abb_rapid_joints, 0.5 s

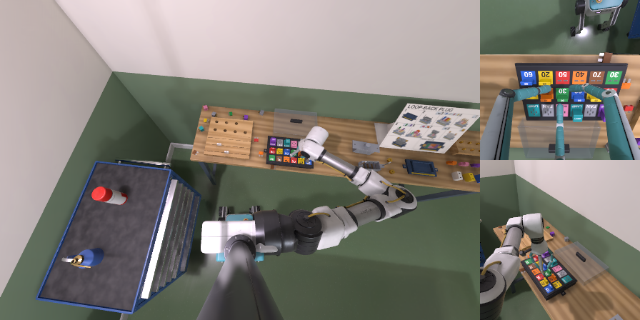R joints 53 78 -68 130 67 -80 1, 453 -363 94, 14 -2 -99, 60 79 7, 43, tips 0 -28 199, 24 14 199, -24 14 200. Torso joints 449. Base. Camera 34 -12 1092, 36 0 -93, -1 -100 -1
MoveAbsJ [52.8,77.6,-68.1,130.4,67.2,-79.9,0.6], vmax, fine, tool0;
g_MoveTo 43.5;
Set_thumb [0.0,-28.4,199.2];
Set_index [24.4,14.2,199.1];
Set_middle [-24.2,13.6,199.6];
Set_torso [448.6];
Set_base [0.0,0.0,0.0];

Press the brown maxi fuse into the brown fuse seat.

MoveAbsJ [53.2,74.6,-68.2,131.1,66.4,-81.7,1.0], vmax, fine, tool0;
g_MoveTo 43.4;
Set_thumb [0.0,-28.1,199.4];
Set_index [23.8,13.8,199.3];
Set_middle [-24.0,13.5,199.6];
Set_base [0.4,0.0,0.0];
